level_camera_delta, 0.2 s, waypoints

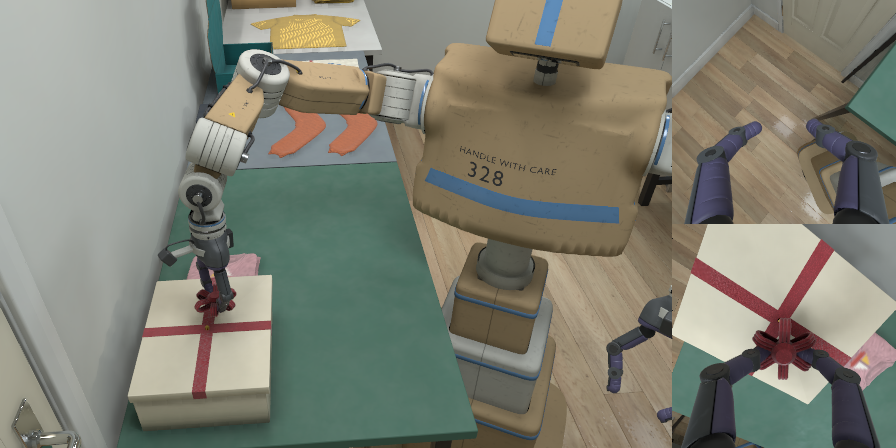R -225 732 753, -5 100 -4, -56 1 83, 29, tips 0 -24 145, 0 22 146. L 413 684 499, -34 86 -37, -72 1 70, 52, tips 0 34 146, 0 -34 146. Base. Camera 1694, -1 60 80, 100 1 0

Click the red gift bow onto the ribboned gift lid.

R500500500500500500485t500517494i500476491 L500500500500500500501t500500500i500500500 B500500501
